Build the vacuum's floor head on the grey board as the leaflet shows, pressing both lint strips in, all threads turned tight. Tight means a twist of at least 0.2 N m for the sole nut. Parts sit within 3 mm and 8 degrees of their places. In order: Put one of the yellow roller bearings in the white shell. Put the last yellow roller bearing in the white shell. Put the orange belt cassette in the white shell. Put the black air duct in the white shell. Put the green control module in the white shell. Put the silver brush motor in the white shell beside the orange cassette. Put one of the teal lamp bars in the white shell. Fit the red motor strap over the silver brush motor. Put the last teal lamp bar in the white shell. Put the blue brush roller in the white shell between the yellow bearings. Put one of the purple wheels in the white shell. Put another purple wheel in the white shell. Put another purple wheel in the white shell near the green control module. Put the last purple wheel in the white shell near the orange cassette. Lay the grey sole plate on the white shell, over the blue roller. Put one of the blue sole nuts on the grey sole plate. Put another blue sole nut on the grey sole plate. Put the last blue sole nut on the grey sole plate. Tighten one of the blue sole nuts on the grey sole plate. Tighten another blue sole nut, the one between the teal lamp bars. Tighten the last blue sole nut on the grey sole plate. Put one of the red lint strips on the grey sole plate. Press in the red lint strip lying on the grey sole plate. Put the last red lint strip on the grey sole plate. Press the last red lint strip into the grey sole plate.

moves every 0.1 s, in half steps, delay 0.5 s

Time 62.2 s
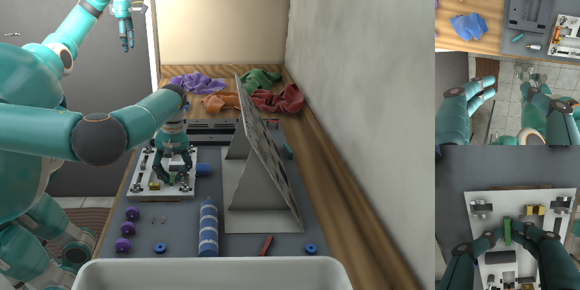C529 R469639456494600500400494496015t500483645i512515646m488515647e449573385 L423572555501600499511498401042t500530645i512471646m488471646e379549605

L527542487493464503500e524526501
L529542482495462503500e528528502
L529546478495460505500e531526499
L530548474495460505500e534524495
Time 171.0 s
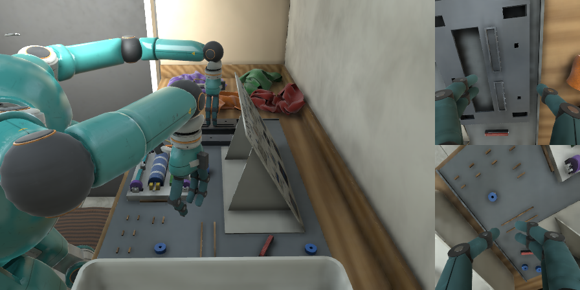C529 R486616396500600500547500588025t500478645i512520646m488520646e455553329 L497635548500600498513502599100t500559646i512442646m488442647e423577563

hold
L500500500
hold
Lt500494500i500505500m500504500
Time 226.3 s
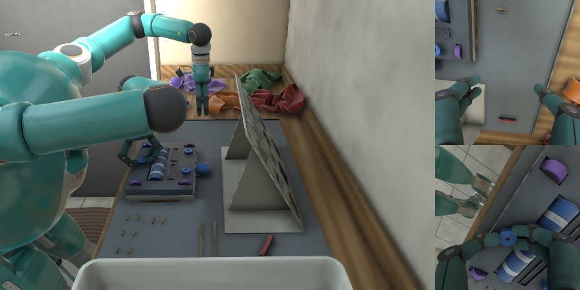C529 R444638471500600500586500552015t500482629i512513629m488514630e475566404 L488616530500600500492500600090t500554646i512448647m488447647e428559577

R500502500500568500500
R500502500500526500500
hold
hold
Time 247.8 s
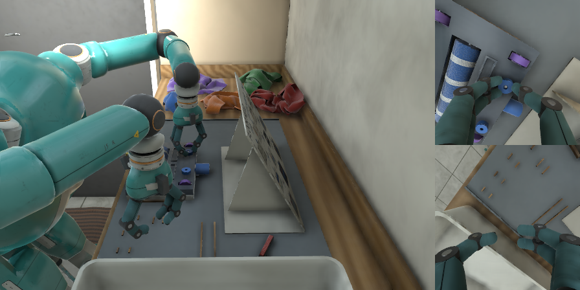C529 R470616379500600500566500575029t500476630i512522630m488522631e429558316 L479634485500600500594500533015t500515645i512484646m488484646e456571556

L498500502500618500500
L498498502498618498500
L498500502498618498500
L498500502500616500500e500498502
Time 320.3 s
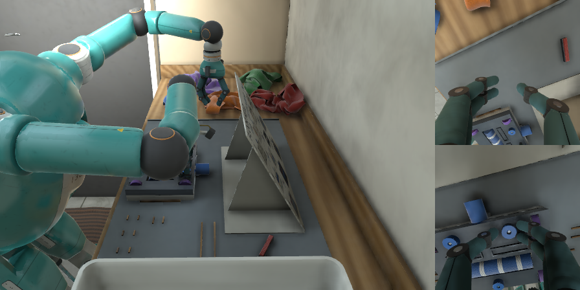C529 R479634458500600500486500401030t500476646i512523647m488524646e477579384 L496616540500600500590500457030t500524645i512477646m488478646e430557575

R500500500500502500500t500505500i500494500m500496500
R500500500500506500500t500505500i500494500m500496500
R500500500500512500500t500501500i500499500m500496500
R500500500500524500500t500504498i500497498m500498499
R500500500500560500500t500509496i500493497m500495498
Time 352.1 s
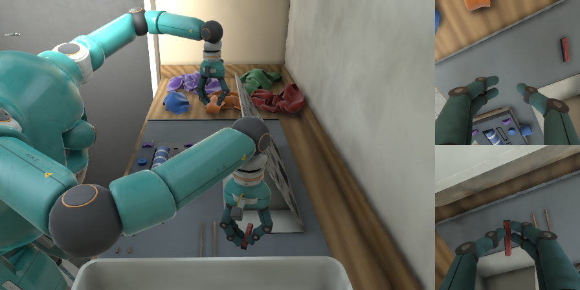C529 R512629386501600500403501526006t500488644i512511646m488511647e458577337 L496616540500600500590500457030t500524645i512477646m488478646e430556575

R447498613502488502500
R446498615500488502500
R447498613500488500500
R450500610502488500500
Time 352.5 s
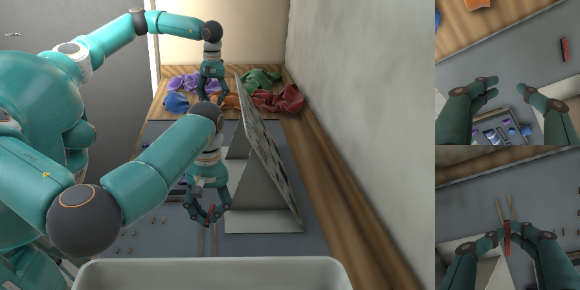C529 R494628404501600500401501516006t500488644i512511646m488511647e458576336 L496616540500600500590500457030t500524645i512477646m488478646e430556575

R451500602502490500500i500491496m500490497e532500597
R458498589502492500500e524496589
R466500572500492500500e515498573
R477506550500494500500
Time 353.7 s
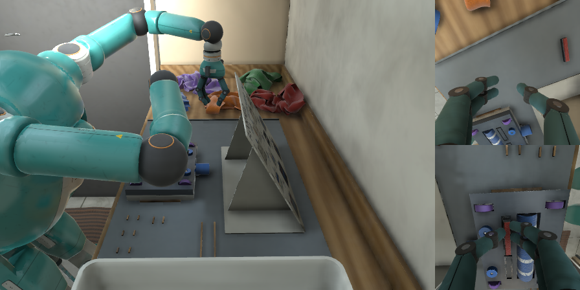C529 R467630455500600500400500498006t500489644i512511646m488511648e476581382 L496616540500600500590500457030t500524645i512477646m488478646e430556575

hold
hold
R502502500502502500500
R502504500502504502500
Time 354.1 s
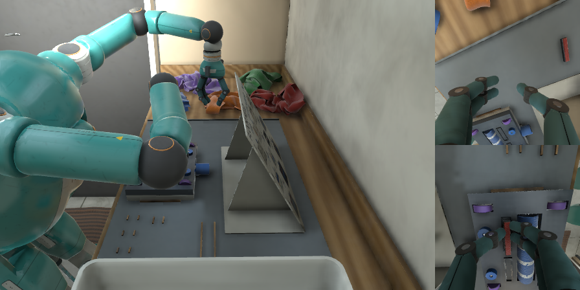C529 R467632455500600500400500497006t500489644i512511646m488511648e476582381 L496616540500600500590500457030t500524645i512477646m488478646e430556575

R502504500
R500504500
R500504500
R500504500
R500504500
R500504500
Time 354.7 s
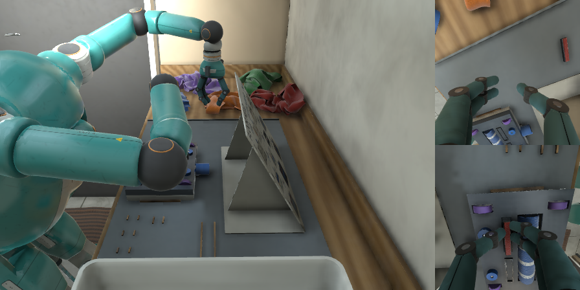C529 R468632455499600501400499499006t500489644i512511646m488511648e476583381 L496616540500600500590500457030t500524645i512477646m488478646e430556575

hold
hold
hold
Rt500505498i500495498m500495498
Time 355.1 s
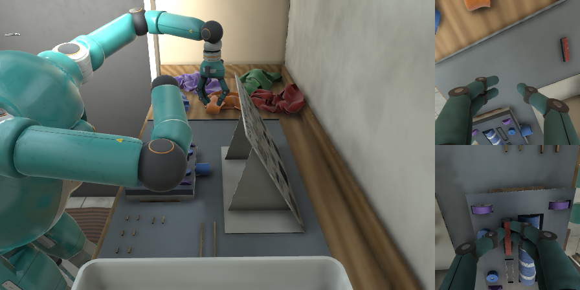C529 R468633455499600501400499499006t500489644i512511646m488511648e476583381 L496616540500600500590500457030t500524645i512477646m488478646e430556575

Rt500501500i500499500m500499500
Rt500499500i500502500m500502500
Rt500498500i500503500m500503500
hold
hold
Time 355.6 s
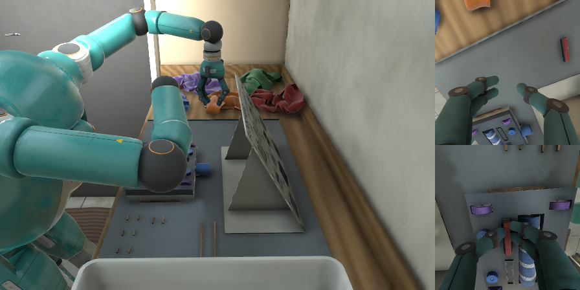C529 R468633455499600501400499499006t500488644i512511646m488511648e476584381 L496616540500600500590500457030t500524645i512477646m488478646e430556575

R500498500
R500496500m500502499
R500492508
R501486525498500498500t500499500m500501499
R500486527
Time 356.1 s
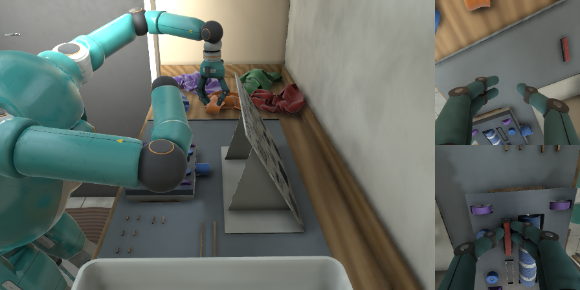C529 R468633455499600501400499499011t500486645i512514646m488514648e476584381 L496616540500600500590500457030t500524645i512477646m488478646e430556575

R501492515t500499501
Rm500499500
R500500500i500501500
hold
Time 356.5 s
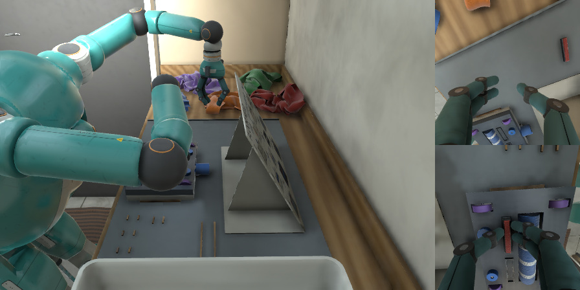C529 R468632456499600501400499499012t500486645i512514646m488515647e476583381 L496616539500600500590500457030t500524645i512477646m488478646e430556575

Rt500506500i500496501m500495500
R500498500m500495500
Rt500506500i500495500m500495500
Rt500506500i500494500m500494500
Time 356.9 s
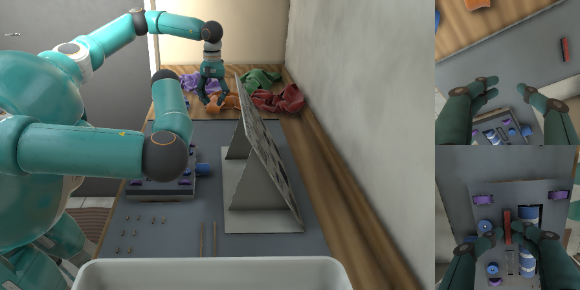C529 R468630459500600500400500499013t500484646i512514646m488515647e476582385 L496616540500600500590500457030t500524645i512477646m488478646e430556575

R500502500t500505500i500494500m500495500
R500504500t500502500i500497500m500497500
R500506500t500509496i500493497m500493497
R498508502t500517490i500487493m500486493
R498510500t500514493i500489495m500489495
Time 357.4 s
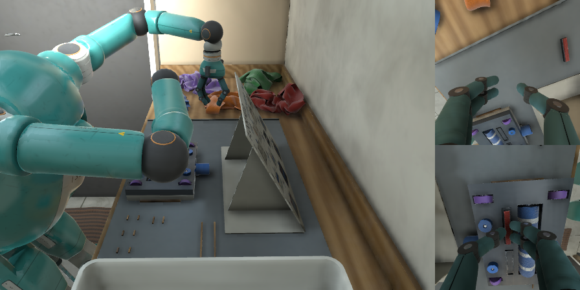C529 R468630459500600500400500499004t500490646i512511647m488510647e476582385 L496616540500600500590500457030t500524645i512477646m488478646e430556575

R498514500t500508496i500494497m500493497
R498518500t500504499i500496499m500496499
R498522500
R498524500
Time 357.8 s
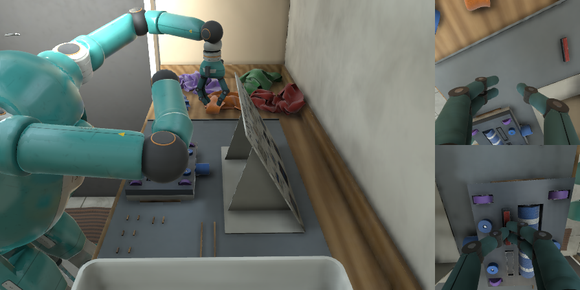C529 R468631459500600500400500499000t500495645i512506647m488506647e476582385 L496616540500600500590500457030t500524645i512477646m488478646e430556575

hold
hold
R500516500t500503499i500498499m500497499
R500508500t500497500i500503500m500503500
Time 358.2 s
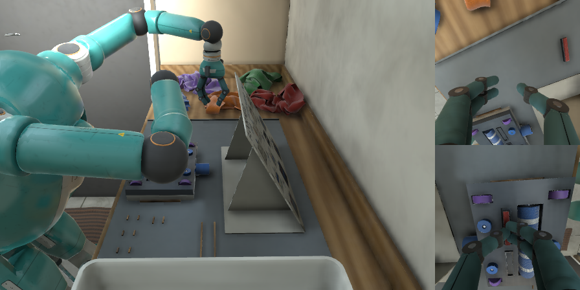C529 R468631459500600501400500499000t500496645i512505646m488505646e476582385 L496616540500600500590500457030t500524645i512477646m488478646e430556575

R502502500t500490500i500508500m500508500
R502496500t500488501i500510501m500510501
Rt500490501
Ri500504500
Rm500502500
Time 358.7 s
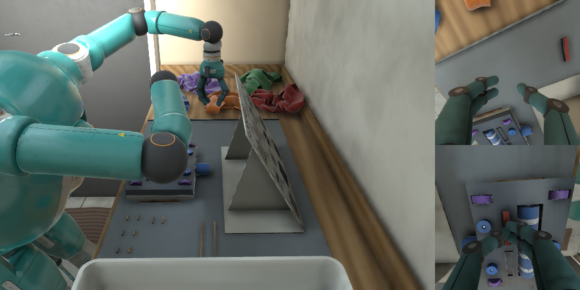C529 R468631459500600500400500499000t500496645i512505646m488505646e476582385 L496616540500600500590500457030t500524645i512477646m488478646e430556575

R500504500
R500508500
R500510500
R500512500
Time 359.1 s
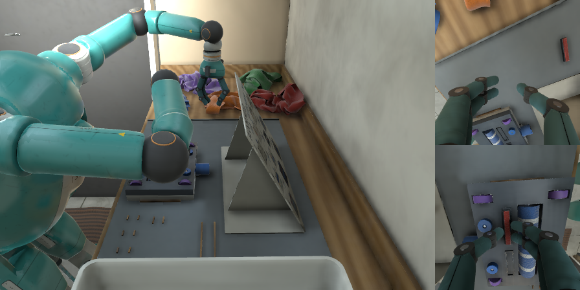C529 R468631459500600500400500499013t500484646i512514647m488514647e476582385 L496616540500600500590500457030t500524645i512477646m488478646e430556575

R500512500
R500508500
hold
hold
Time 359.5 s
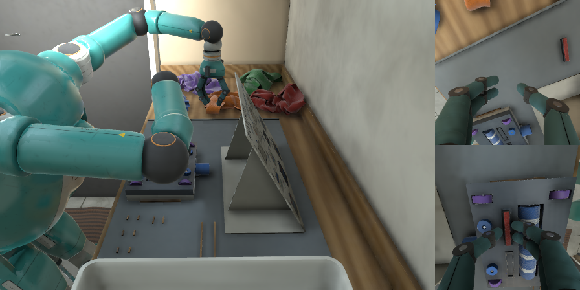C529 R468632459500600500400500499015t500483646i512515646m488516647e476582385 L496616540500600500590500457030t500524645i512477646m488478646e430556575

hold
Rt500506500i500496500m500494500
hold
Rt500506500i500495500m500494500
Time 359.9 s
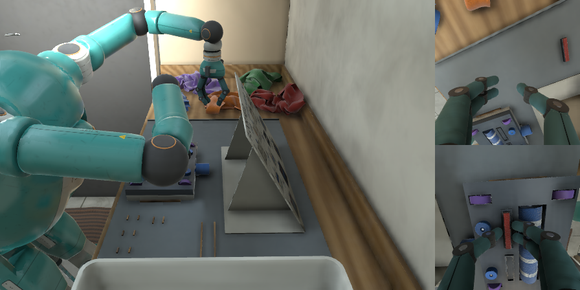C529 R468634459500600500400500499015t500483646i512515646m488516647e476584385 L496616540500600500590500457030t500524645i512477646m488478646e430556575

Rt500502499i500499500m500498499
Rt500505498i500498499m500496498
Rt500506496i500497498m500495497
Rt500507497i500495498m500494498
Rm500496499
Rt500507498m500495499
Rt500508497i500495498m500494498
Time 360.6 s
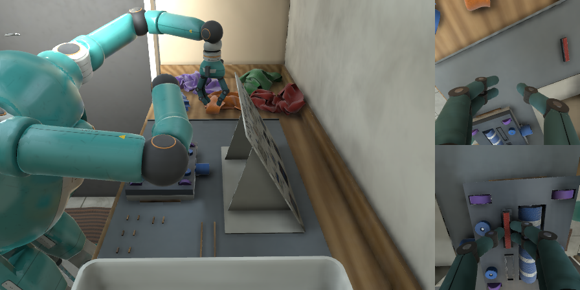C529 R468634459500600500400500499007t500487646i512512646m488511646e476584385 L496616540500600500590500457030t500524645i512477646m488478646e430556575

hold
R500500500t500509496i500494498m500493498
R500498500
R500494500
R500492500
R500492500
Rt500503499i500497499m500495498
Rt500500501
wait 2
R500478498500502500500t500498501i500501501m500499500 L508490500500498500500t500498500i500502500m500501500
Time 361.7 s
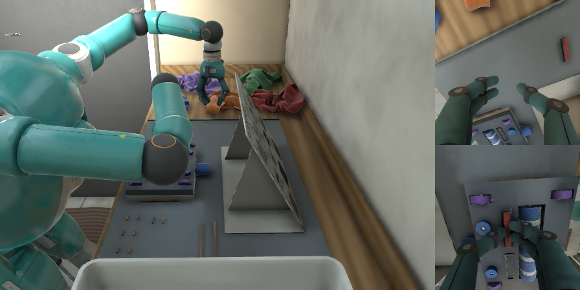C529 R468633459500600500400500499002t500491644i512510646m488510647e476583385 L496616540500600500590500457030t500524645i512477646m488478646e430556575

R501454494500504500500t500492501i500506501m500505500 L523480499500494500500t500488497i500509498m500508498
R501430478500510500500t500486502i500511502m500512502e502440482 L554484495500488500500t500496499i500503499m500502499
R502420453500516500500t500486501i500512501m500513501e497422456 L583496493500480500500t500487495i500510497m500510497
R502430423500522500500t500491501e488440424 L602502491500474500500t500505502i500497502m500498502
R502454398500526500500m500505500e477468399 L608504491502474500500i500496502m500497502
R500476387500528502500 L608514493502474498500t500508503
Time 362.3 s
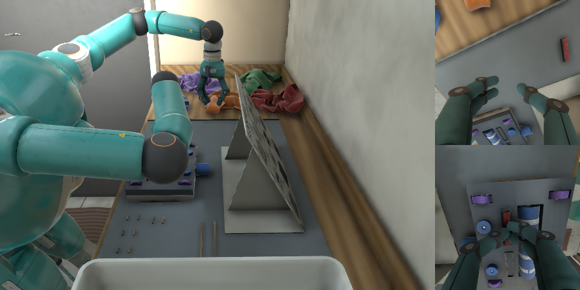C529 R468630459500600500400500500000t500494644i512507645m488506645e476582385 L497616540500600500591500458029t500524645i512478646m488478646e431556575

R500490385500530502500t500499500 L602526493502474498500
R501496384498530502500 L585548496500478498500i500499500
R501498382498530500500 L566564496501480496500
R501500382500530500500 L543568499503486497500
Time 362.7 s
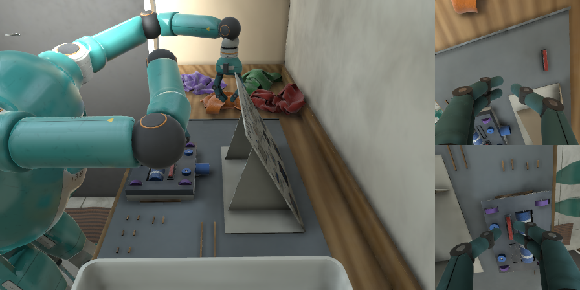C529 R468615449500600500401500511021t500480645i512519646m488518646e476569375 L513614539499600499596500471012t500514642i512485645m488485645e444558567

R501500382500530502500 L523562499502490498500
R500502385498528502500e403480408 L510552500
R499506391498526500500e401474426 L503540503500496498500
R500510406500524500500 L502526502
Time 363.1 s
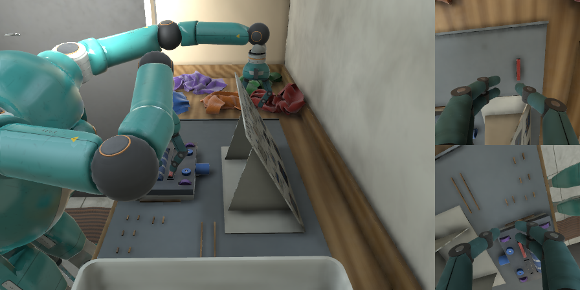C529 R469611424500600500406500533025t500479645i512520646m488520647e467567350 L534620537499600499599501489025t500522645i512480647m488480647e461564549

R500512424500520500500 L500516500
R502518445498514500500 L500510500
R501522467498508500500 L500506500
R501514486500504500500 L500504502
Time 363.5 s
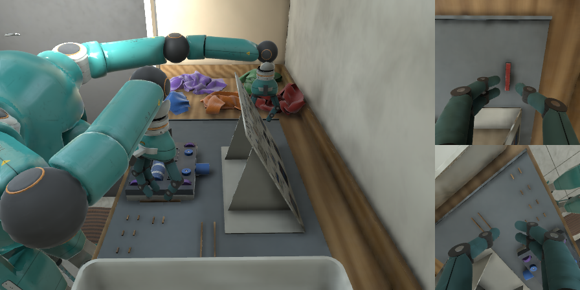C529 R470611398500600500415500553025t500478645i512520646m488520647e448564327 L541633537499600500600501497025t500522645i512480647m488480647e466572541

L500502500
hold
R500500500
L500500500
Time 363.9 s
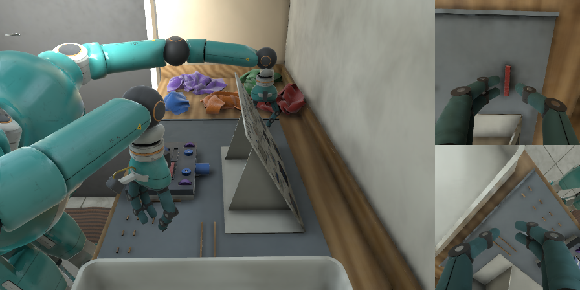C529 R470614381500600500424500565025t500478645i512520646m488520647e431561317 L541637537500600500600500499025t500522645i512480647m488480647e466574541

hold
L500502500
L498510498
L499522494500502500500
L499524494
L498522498
L500518500
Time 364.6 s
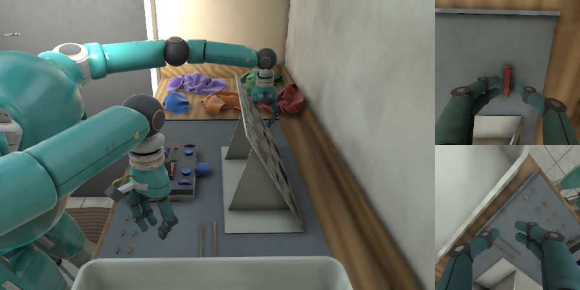C529 R471616379500600500425500567025t500478645i512520646m488520647e430560316 L541638537500600500600500499025t500522645i512480647m488480647e466574541

L500514500
hold
hold
Lt500495500i500505500m500505500
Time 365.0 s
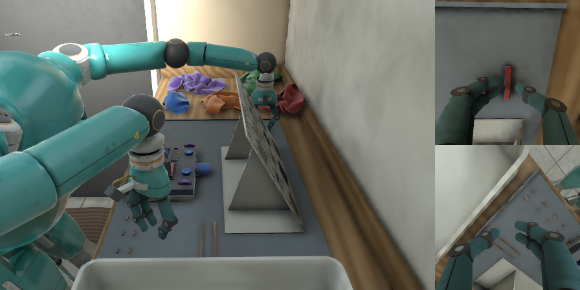C529 R471616379500600500425500567025t500478645i512520646m488520647e430561316 L541641536500600500600500498025t500522645i512480647m488480647e466576541

hold
Lt500495500m500505500
Lt500495500i500506500m500505500
Lt500495500m500505500
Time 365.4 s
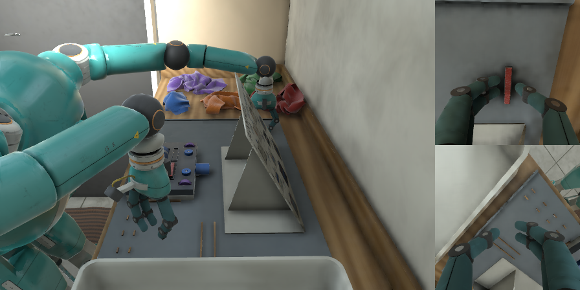C529 R471616379500600500425500567025t500478645i512520646m488520647e430560316 L540644536500600500600500498025t500522645i512480646m488480646e466577541

Lt500495500i500506499m500505500
Lt500495500i500507499m500505500
Lt500501500i500507499m500500499
Lt500501500i500503500
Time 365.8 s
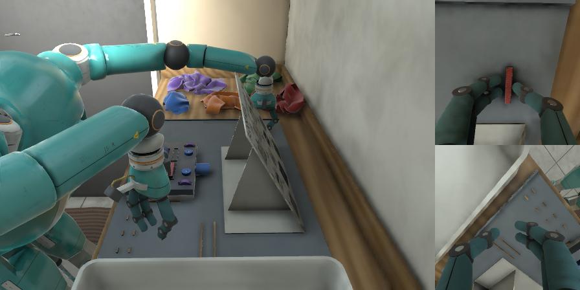C529 R470616379500600500425500567025t500478645i512520646m488520647e430561316 L540644536500600500600500498017t500517645i512481647m488485647e466577541

Lt500495498i500503499m500505498
Lt500489495i500506497m500509497
Lt500485494i500510496m500512497
Lt500487494m500511496
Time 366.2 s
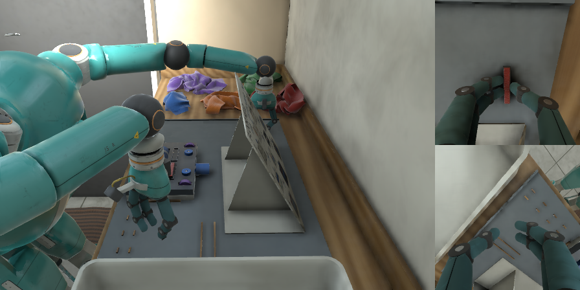C529 R470616379500600500425500567025t500478645i512520646m488520647e430561316 L540644536500600500600500498009t500512646i512486647m488487647e466577541

hold
Lt500488495
hold
hold
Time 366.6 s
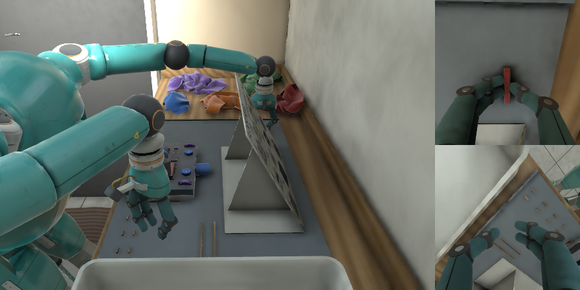C529 R470616379500600500425500567025t500478645i512520646m488520647e430561316 L540644536500600500600500498007t500511645i512487647m488488646e466577541

L500482500
L494458501
L471440502
L444438502500498502500
L419452505
L399474505e427464591
L386490496498498502500e423470584
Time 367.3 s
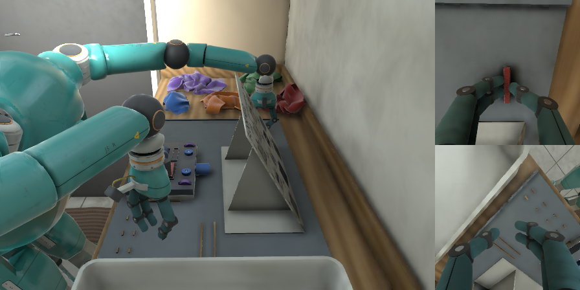C529 R471616379500600500425500567025t500478645i512520646m488520647e430561316 L540641536500600500600500498006t500511645i512487646m488488647e466576541

L381496483498496502500e421472571
L385500465
L393500444500498502500
L404502424499498504500
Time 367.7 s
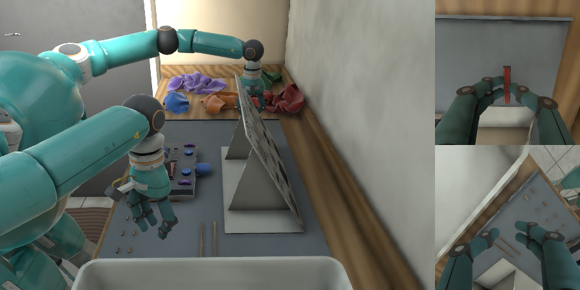C529 R471616379500600500425500567025t500478645i512520646m488520647e430560316 L527630537500600501600500498006t500511645i512487646m488488647e457568555

L415500412
L425500404
L430500397e534496475
L434498398
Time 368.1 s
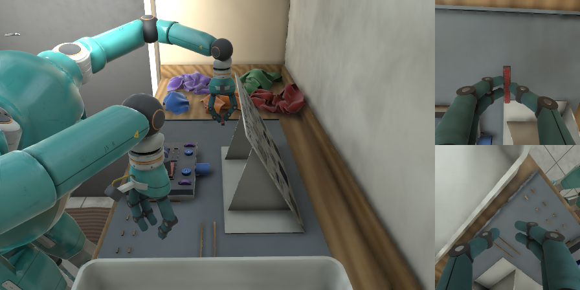C529 R470616379500600500425500567025t500478645i512520646m488520647e429560316 L502629531501600501600499500006t500511645i512487646m488488647e440562570

L437498403
L445500414
L452500428
L465502445
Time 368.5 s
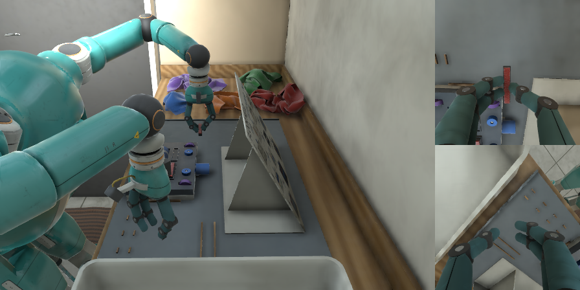C529 R471616379500600500425500567025t500478645i512520646m488520647e430560316 L485629511501600501600499501006t500511645i512487646m488488647e439561571

L479508465
L489512483500500502500
L495514495
L498512498
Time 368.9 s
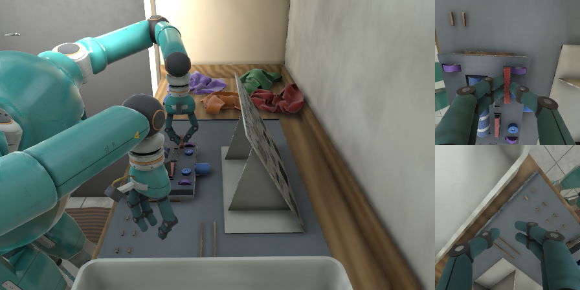C529 R471616379500600500425500567025t500478645i512520646m488520647e430560316 L472629490501600501600499501006t500511645i512487646m488488647e449561563

L500510500
hold
L502502500
hold
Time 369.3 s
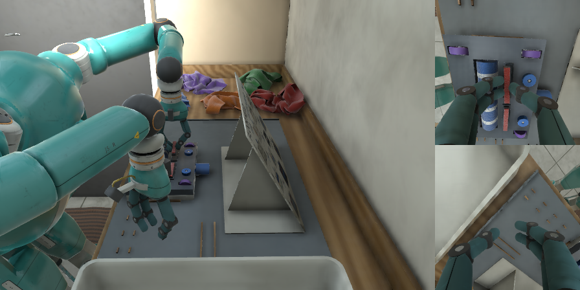C529 R471616379500600500425500567025t500478645i512520646m488520647e430560316 L468630484501600501600499501006t500511645i512487646m488488647e455562557

hold
hold
hold
L502502498500504500500e500492500
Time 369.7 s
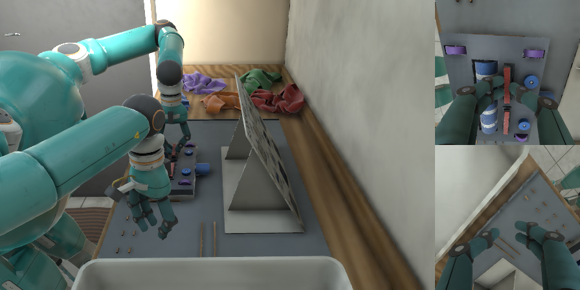C529 R471616379500600500425500567025t500478645i512520646m488520647e430560316 L468632483500600500600500501006t500511645i512487646m488488647e455563557

L502504498500510498500
L502504498
hold
L502504500
L500506500
L500506500
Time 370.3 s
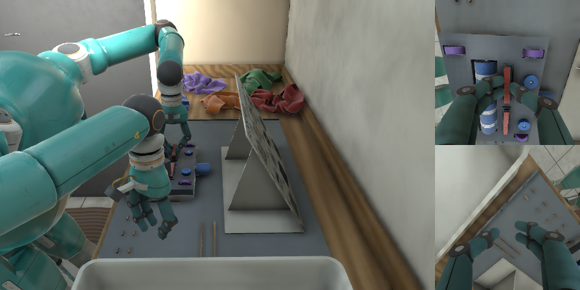C529 R471616379500600500425500567025t500478645i512520646m488520647e430560316 L469632483500600500600500500006t500511645i512487646m488488647e455563556

L500506500
hold
hold
Lt500491496i500507497m500507498
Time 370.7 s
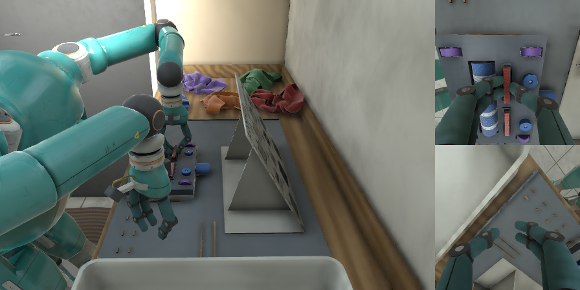C529 R471616379500600500425500567025t500478645i512520646m488520647e430560316 L469633483501600501600499497006t500511645i512487646m488488647e455563556

Lt500497499i500503499m500503499
Lt500501500i500499500m500499500
Lt500502500i500498500m500498500
Li500497500m500497500
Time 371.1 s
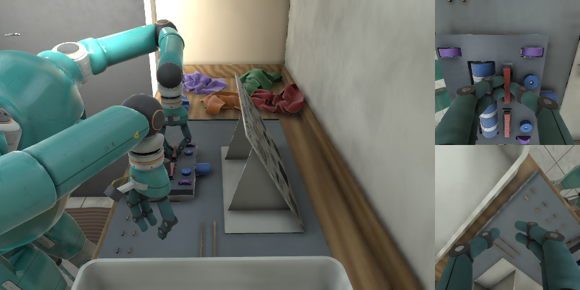C529 R470616379500600500425500567025t500478645i512520646m488520647e430560316 L469634483501600500600499496006t500511645i512487646m488489646e455563556

hold
Li500499500m500498501
L500498500i500502500
L500494500i500502500
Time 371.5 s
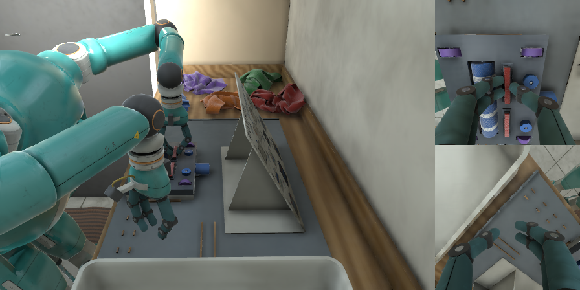C529 R470616379500600500425500567025t500478645i512520646m488520647e430560316 L469634483501600500600499496008t500512646i512486647m488489646e455563556

L500486500500500502500t500501500
L500482502t500502500
L500488502
hold
